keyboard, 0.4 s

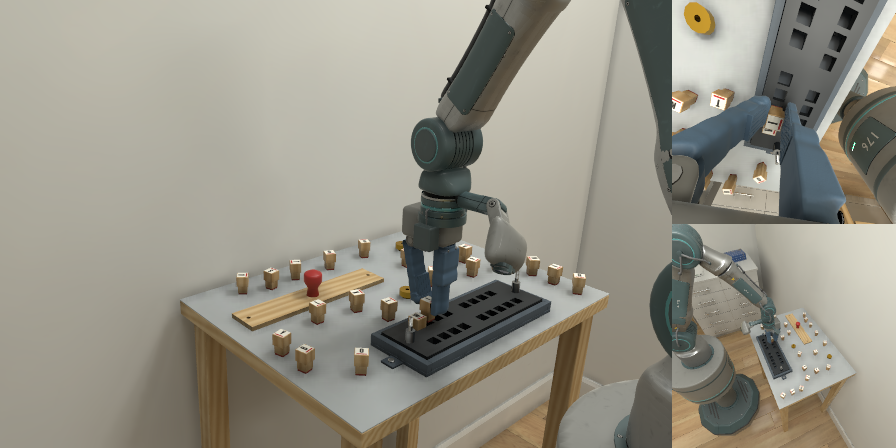R 162 438 870, 2 100 -2, 67 -3 -74, 19. Camera 494, 1 34 94, 100 -2 0

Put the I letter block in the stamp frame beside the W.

> f7 x19
